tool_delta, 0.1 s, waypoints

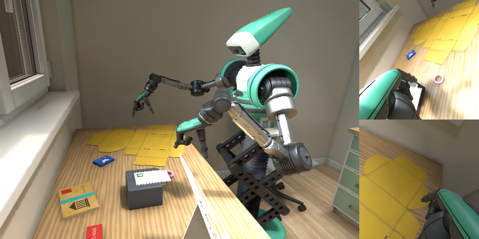R -201 378 1254, 19 97 -17, -98 17 -13, 72, tips 15 -12 123, 15 106 124, 6 44 74, -10 40 66, -21 39 60. L 50 327 682, 1 100 1, 84 0 -55, 72, tips 15 12 123, 15 -106 124, 6 -43 74, -10 -40 66, -21 -39 60. Base. Camera 495, 1 31 95, 100 -5 0

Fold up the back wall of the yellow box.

R509547473485488522499t500500500i501500500m500500501r500500500l500500500 L500500500500500499501t500500500i501500500m500500501r500500500l500500500 B500500500
